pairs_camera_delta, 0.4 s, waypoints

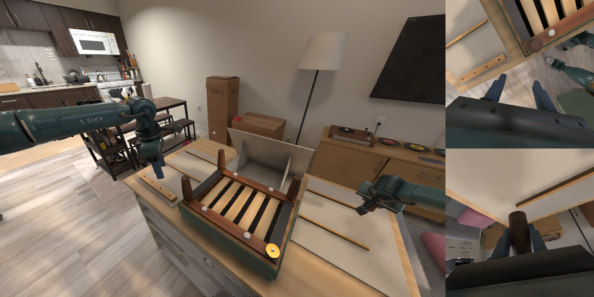R 587 208 581, 51 45 73, -61 -41 68, 36. L -212 71 511, 4 85 52, 25 50 -83, 56. Base. Camera 582, 0 -86 -52

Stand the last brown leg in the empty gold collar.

R: position x=-94 y=+1 z=-41 rotation rx=-0.2 ry=+2.4 rz=+1.3 grip=-36 | L: position x=+74 y=-5 z=-2 rotation rx=-0.5 ry=-10.5 rz=-3.6 | base forward=+0 left=+0 turn_left=+0.0
